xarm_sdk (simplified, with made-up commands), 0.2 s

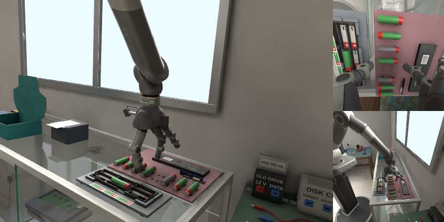R 581 183 58, 5 3 -100, 85 53 6, 80, tips 0 -53 176, 30 125 157, 0 51 178, -30 125 157. Base. Camera 315 -473 352, 43 88 -19, 90 -42 8
arm.set_servo_cartesian([581.2, 182.5, 57.7, 176.6, 0.1, 122.0])
arm.set_gripper_position(446)
arm.move_thumb(0.0, -52.7, 175.8)
arm.move_index(30.3, 124.7, 156.7)
arm.move_middle(0.0, 50.5, 178.2)
arm.move_ring(-30.3, 124.7, 156.7)
base.move(0.0, 0.0, 0.0)

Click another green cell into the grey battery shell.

arm.set_servo_cartesian([582.5, 181.9, 41.6, 176.6, 0.1, 121.4])
arm.set_gripper_position(397)
arm.move_thumb(0.0, -48.7, 175.8)
arm.move_index(30.3, 125.2, 157.2)
arm.move_middle(0.0, 45.5, 178.2)
arm.move_ring(-30.3, 125.2, 157.2)
base.move(-0.2, 0.0, 0.0)
